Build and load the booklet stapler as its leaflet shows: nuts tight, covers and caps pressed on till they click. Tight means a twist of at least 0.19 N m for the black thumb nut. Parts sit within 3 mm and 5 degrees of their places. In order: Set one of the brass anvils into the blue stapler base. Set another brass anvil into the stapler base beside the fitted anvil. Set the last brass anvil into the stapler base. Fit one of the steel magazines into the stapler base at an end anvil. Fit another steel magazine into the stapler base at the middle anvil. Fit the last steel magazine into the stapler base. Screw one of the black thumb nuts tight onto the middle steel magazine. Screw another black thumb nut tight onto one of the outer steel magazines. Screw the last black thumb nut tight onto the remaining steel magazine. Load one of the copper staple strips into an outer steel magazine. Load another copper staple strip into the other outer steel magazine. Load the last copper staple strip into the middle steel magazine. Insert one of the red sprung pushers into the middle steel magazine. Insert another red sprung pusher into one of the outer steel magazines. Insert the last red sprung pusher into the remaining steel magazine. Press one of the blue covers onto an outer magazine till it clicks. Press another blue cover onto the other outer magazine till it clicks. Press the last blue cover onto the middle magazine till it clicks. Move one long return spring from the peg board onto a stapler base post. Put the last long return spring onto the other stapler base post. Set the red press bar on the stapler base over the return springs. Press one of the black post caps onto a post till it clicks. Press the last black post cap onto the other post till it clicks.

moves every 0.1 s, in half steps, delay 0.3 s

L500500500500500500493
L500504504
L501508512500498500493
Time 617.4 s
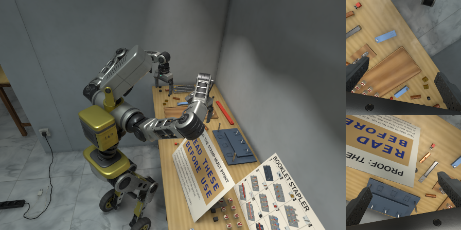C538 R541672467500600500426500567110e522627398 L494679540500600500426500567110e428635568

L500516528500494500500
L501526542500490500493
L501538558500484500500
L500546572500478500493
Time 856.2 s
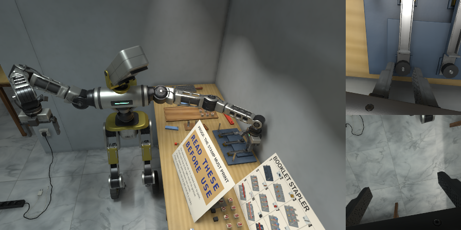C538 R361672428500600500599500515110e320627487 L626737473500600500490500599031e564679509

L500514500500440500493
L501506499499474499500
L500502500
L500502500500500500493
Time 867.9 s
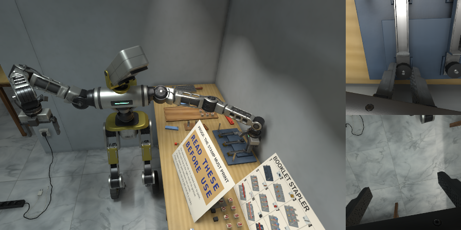C538 R361672428500600500599500515110e320627487 L626740473500600500515500599024e563680509

hold
hold
L500500500500530500500
L501500501501556499500e501492501
L499500501501542499500
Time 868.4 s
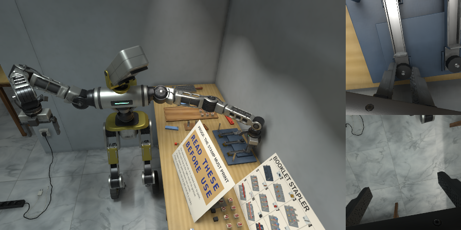C538 R361672428500600500599500515110e320627487 L626740473500600500522500598024e563680509

L499500501500516500504
hold
hold
hold
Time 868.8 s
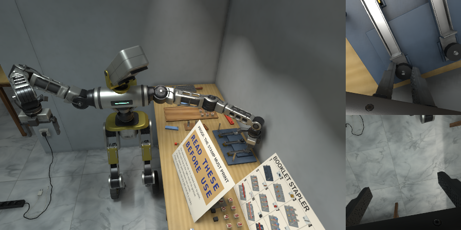C538 R361672428500600500599500515110e320627487 L626740473501600500546500589025e563679509

hold
L500500500501500501510
L500500500501500501505
L500500500
hold
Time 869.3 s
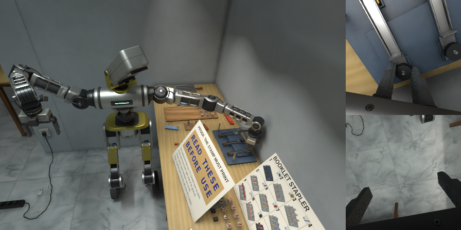C538 R361672428500600500599500515110e320627487 L626740473501600500547500588035e563679509

hold
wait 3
L500490500
L499476499
L494460500
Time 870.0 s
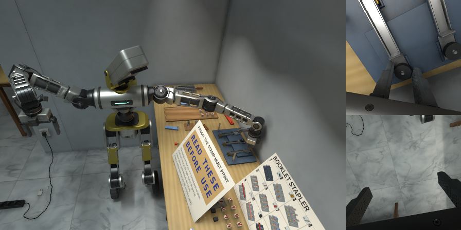C538 R361672428500600500599500515110e320627487 L626740473500600500547500588030e563679508

L489448503
L476444508
L462444511
L448442518
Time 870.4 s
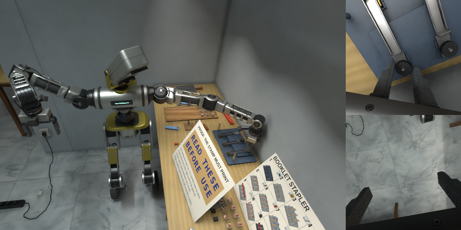C538 R361672428500600500599500515110e320627487 L626735473500600500547500588030e564677510

L434442521
L423442524
L416444526
L412446528499500501500
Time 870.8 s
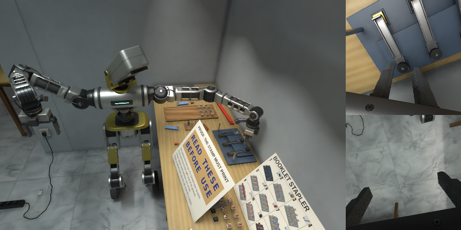C538 R361672428500600500599500515110e320627487 L618723475501600500547499588030e564669524

L408448529e469464566
L408450529
L409452528
L409450528
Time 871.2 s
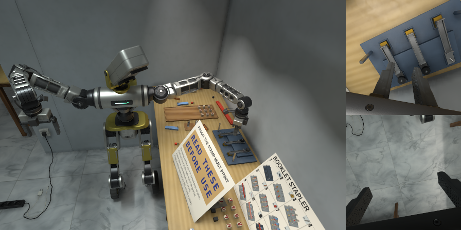C538 R361672428500600500599500515110e320627487 L600710481501600500547499588030e558656541

L409452528
L420458524
L436464520
L455474513
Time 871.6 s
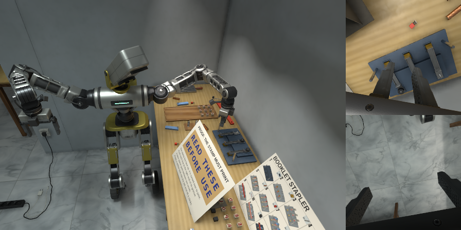C538 R361672428500600500599500515110e320627487 L580699488501600500547499588030e550650554

L472486507
L487494502
hold
L500500500
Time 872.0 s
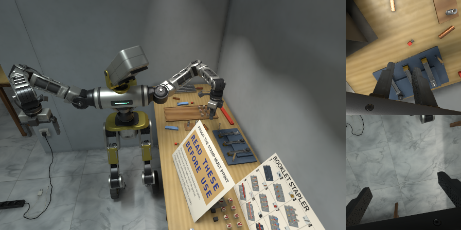C538 R361672428500600500599500515110e320627487 L565691492501600500547500588030e544647561

hold
L500500500
B500500504
B500500510
B500500517
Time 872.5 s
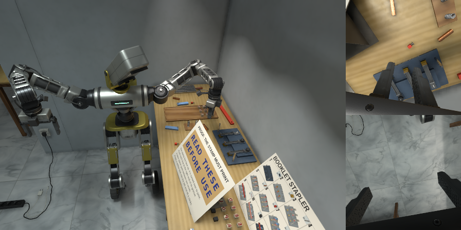C538 R361672428500600500599500515110e320627487 L564691493500600500547500588030e544647561

B500500523
R501500499 B500500530
L500500503 B500500536
B500500543
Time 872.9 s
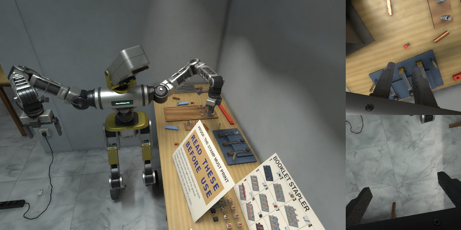C538 R364672426500600500598500519110e321627484 L564690498500600500544500590030e543647564

B500500549
B500500554
B500500558
B500500563
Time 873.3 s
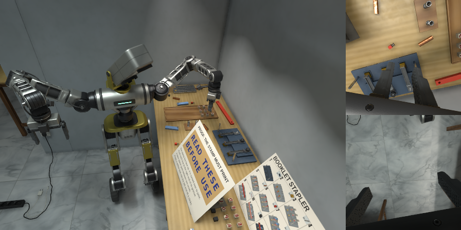C538 R376672418500600500595500531110e326627471 L566690514500600500533500595030e537647576

B500500568
R502500499 L501500502 B500500572
B500500575
B500500577
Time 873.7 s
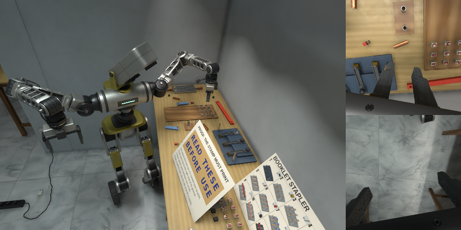C538 R396672409500600500588500548110e336627453 L565690539500600500514500599030e525647594

B500500579
B500500581
B500500583
B500500583
